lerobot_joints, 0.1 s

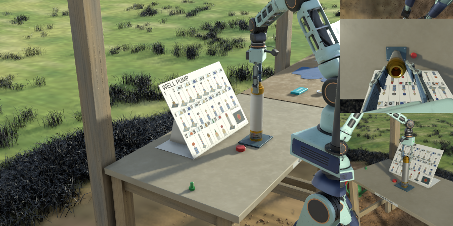R joints -5 30 -18 92 10 61 127, 544 -74 1070, -1 0 -100, -60 80 0, 56. Torso joints 422. Base. Camera -872 1195 1656, 81 -46 -35, -51 -86 -4
{"j1.pos": -5.3, "j2.pos": 29.6, "j3.pos": -18.3, "j4.pos": 91.7, "j5.pos": 9.9, "j6.pos": 60.8, "j7.pos": 127.5, "grip.pos": 41, "t1.pos": 422.5, "forward.pos": 0.0, "left.pos": 0.0, "turn_left.pos": 0.0}

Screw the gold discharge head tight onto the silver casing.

{"j1.pos": -9.2, "j2.pos": 30.0, "j3.pos": -23.2, "j4.pos": 92.2, "j5.pos": 12.0, "j6.pos": 60.3, "j7.pos": 153.0, "grip.pos": 35, "t1.pos": 423.6, "forward.pos": 0.0, "left.pos": -0.2, "turn_left.pos": 0.0}
